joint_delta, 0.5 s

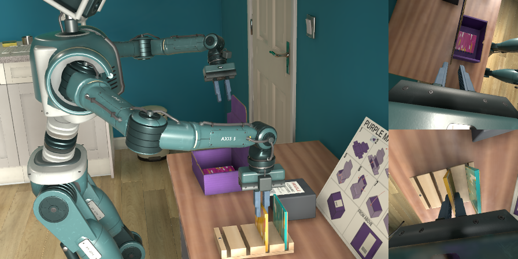R joints 65 61 -77 80 80 -79 -70, 486 -419 857, -1 0 -100, 100 -2 -1, 9. L joints 77 51 -74 89 105 -76 -53, 518 191 997, 5 -50 -86, -100 -5 -3, 26. Torso joints 416. Base. Camera 152 -1653 1520, 13 94 -32, 99 -15 -5

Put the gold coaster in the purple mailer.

R520511511520505469506491 L500501500501500500500500 B500500500
